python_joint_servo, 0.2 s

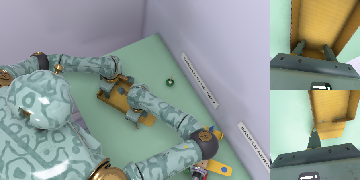R joints 88 29 -107 116 102 -88 14, 361 -90 66, 2 1 -100, 98 21 2, 0. L joints 43 20 -58 101 93 -132 31, 403 84 14, 0 -1 -100, -98 -21 0, 63. Torso joints 415. Base. Camera -59 -370 1383, 35 25 -90, 64 -77 3
right.servo_j([1.543, 0.501, -1.869, 2.026, 1.776, -1.544, 0.248])
right.gripper.move(0.000)
left.servo_j([0.754, 0.346, -1.009, 1.766, 1.616, -2.300, 0.545])
left.gripper.move(0.063)
torso.move(0.415)
base.move(0.000, 0.000, 0.000)

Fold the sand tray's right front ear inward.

right.servo_j([1.484, 0.500, -1.907, 2.064, 1.684, -1.520, 0.303])
left.servo_j([0.743, 0.345, -1.009, 1.762, 1.593, -2.290, 0.532])
